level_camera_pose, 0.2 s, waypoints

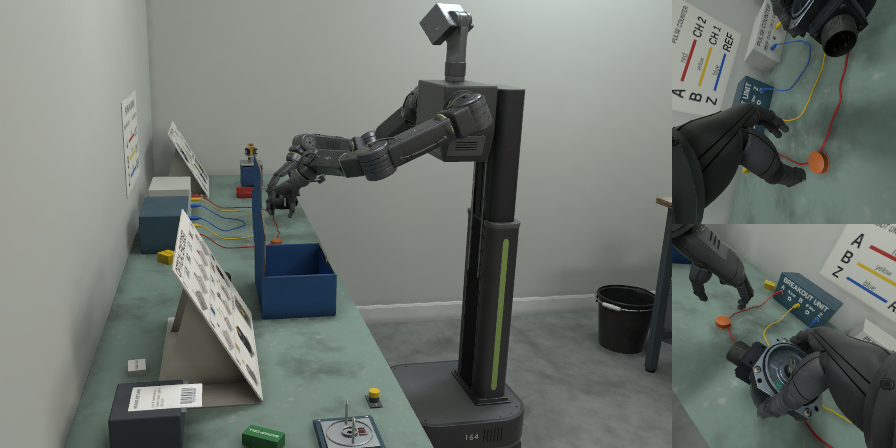R -162 539 2341, 12 96 -27, -87 -3 -49, 81, tips 12 -6 104, 17 91 101, 3 86 106, -11 89 101, -24 93 83. L -165 558 2154, -15 94 -29, 90 1 -44, 54, tips 13 -6 104, 20 -73 106, 5 -73 105, -8 -34 55, -18 -32 50. Base. Camera 655, 1 26 96, 100 -2 0
R460635835512596473413497451081t500500500i500500500m500500500r500500500l500500500 L459640788485594471590501456054t500500500i500500500m500500500r500500500l500500500 B500500500

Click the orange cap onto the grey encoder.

R460634835511596473413496450067t493525501i501487504m501483500r501492502l501497502 L459641789484593468590500456054m500501500
